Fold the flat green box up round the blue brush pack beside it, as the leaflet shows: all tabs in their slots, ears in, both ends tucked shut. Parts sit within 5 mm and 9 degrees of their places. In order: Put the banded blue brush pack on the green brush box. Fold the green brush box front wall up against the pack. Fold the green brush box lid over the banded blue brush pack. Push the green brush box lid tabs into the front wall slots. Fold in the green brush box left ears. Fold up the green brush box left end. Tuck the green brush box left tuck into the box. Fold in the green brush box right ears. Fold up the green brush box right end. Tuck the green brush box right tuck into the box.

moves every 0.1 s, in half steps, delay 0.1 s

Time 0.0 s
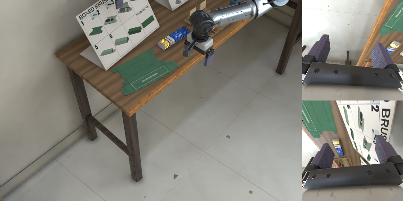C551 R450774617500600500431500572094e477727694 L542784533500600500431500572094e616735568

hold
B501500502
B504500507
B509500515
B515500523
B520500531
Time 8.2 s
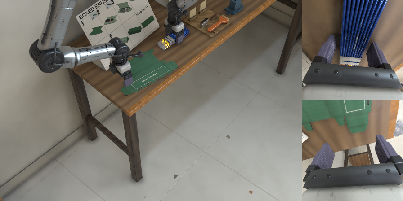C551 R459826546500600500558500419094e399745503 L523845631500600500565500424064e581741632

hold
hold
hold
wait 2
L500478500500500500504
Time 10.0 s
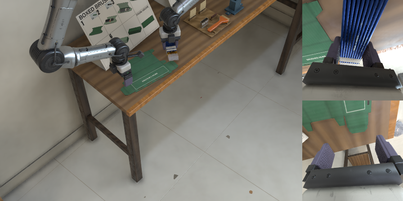C551 R459826546500600500558500419094e399745503 L515833600500600500597500524049e575743635

L465500435499412498500
L463500442499416498500
L463502445500418500500
L463506448500418500500
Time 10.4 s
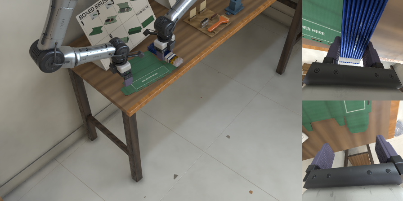C551 R459826546500600500558500419094e399745503 L507833584500600500555500584049e557749635

L461508446500420500500
L460510447500420500500
L460510450500418500500
L460512453500418500500
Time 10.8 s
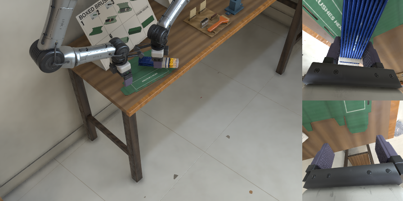C551 R459826546500600500558500419094e399745503 L499835573500600500499500600049e539753633

L461514455499422498500
L465512462499434498500
L472510474500450500500
L487506488500472500500
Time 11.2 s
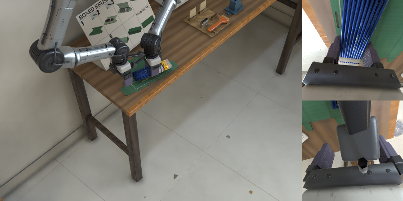C551 R459826546500600500558500419094e399745503 L492837565500600500453500588049e526753629

hold
L500498500
hold
hold
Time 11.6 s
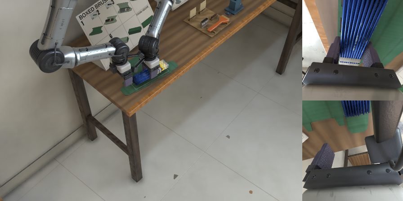C551 R459826546500600500558500419094e399745503 L491838564500600500442500581049e522753628

hold
L502512499
L502522499
L500528497
L500526500500502500517
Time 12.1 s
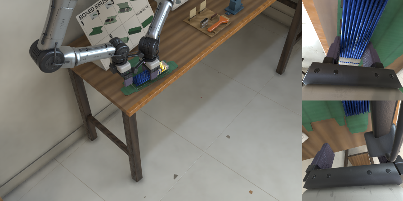C551 R459826546500600500558500419094e399745503 L491841563500600500442500582049e522754626

L500518500
L500506500500500500500
hold
hold
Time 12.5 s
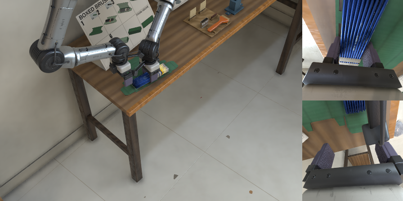C551 R459826546500600500558500419094e399745503 L491844563500600500443500582051e522754625

hold
hold
hold
L501496502
L501478502
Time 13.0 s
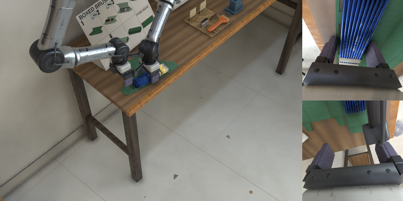C551 R459826546500600500558500419094e399745503 L491844563500600500442500582066e522754625

L505460503
L512456514500506500500
R500500503 L523460527500514500528
R499500520 L544470560500538500500
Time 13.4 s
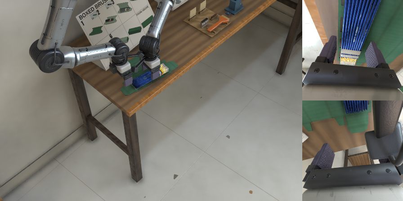C551 R459826546500600500558500419094e399745503 L492838564500600500444500583066e523753629

R497502542499500498500 L563480588500562500500
R502506567497502497500 L567488603502578499500
R507510581 L558494595502586499500
R514514583496500498500 L538500578500590500500
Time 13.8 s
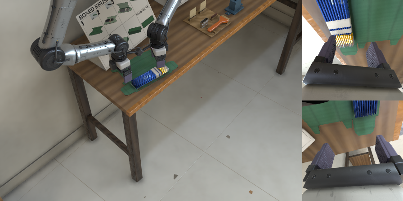C551 R459827554501600499558499418094e399747509 L502833580500600500479500598074e542749641

R525516581 L522506565503592500500
R541518578e551528562 L511512556504594499500
R555522576500502500500e563528561 L506516550505594496500
R569528577 L504520541505582496500
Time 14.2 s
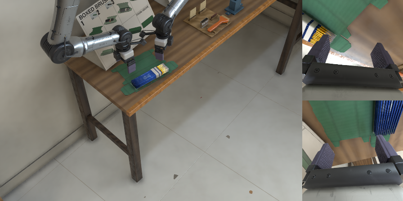C551 R465831573502600497558496418094e410754526 L508834596502600501552498585094e561745641

R575532581 L502524533504564499500
R560538567 L500528518503538500500
R539540548 L501532507503516500500
R514538528 L497532500500504500500
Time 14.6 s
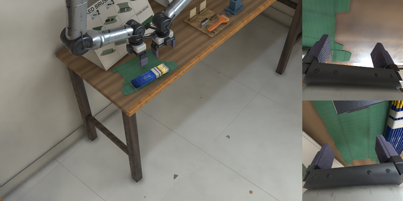C551 R479838588502600497557496418094e425757540 L509839602504600503581495558094e562747637

R500532516 L496530498
R498518507 L498524501
L500518500
R500500500 L499514498
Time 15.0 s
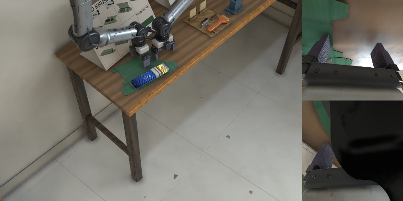C551 R479844592502600497557497418094e428757543 L508845602504600502582496557093e560748636

L502516499
hold
L502514499
hold
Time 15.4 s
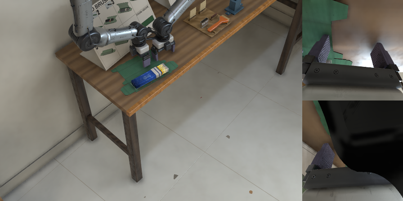C551 R479844592502600497557497418094e428757543 L508846602502600501582498557093e561748636

hold
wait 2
R497498497
hold
hold
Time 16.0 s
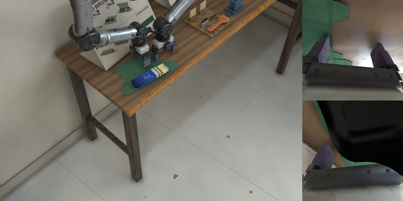C551 R479844592502600497557497418094e427757543 L508846602501600501582499557093e561748636

hold
R497510497499498498500
R497520497
R504518489
R510506484
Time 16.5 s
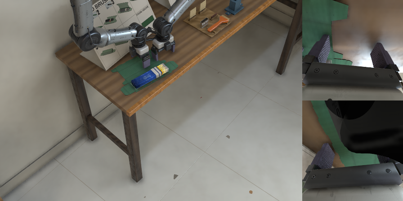C551 R479846591502600497558496419094e428757543 L508846602501600501582499557093e561748636

R510506481
R507504483
R504502489
R504500489
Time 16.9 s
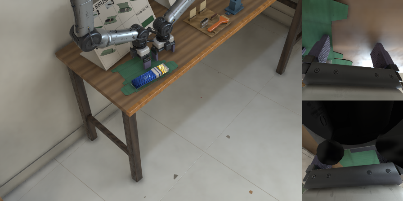C551 R480846590502600498558498419094e429758542 L508846602501600501582499557093e561748636

R504498489
R504494489
R505490490
R503488492
R500492500
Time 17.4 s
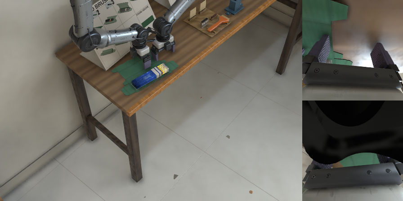C551 R480845590502600497558497419094e428758542 L508846602501600501581499558093e561748636

R494498505
R491508511
R494514502
R503512492
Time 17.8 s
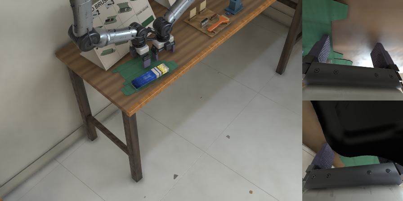C551 R479845591503600497558496419094e427757543 L508846602501600501582499558093e561748636

R505504488
R507500486
R504496489e504502489
R505490490
